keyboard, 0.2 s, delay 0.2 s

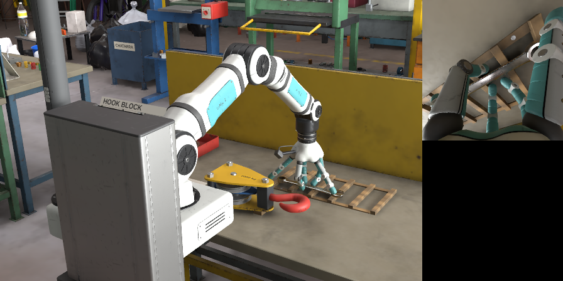R 277 807 1705, 0 100 -1, 59 1 81, 34, tips 0 -25 147, 111 -36 131, 15 21 147, -15 20 147, -113 -37 129. Base. Camera 833, -1 35 94, 100 4 0

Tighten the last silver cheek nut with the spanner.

> x4 thumb 0 3 0 middle -2 -4 0 ring 2 -3 0
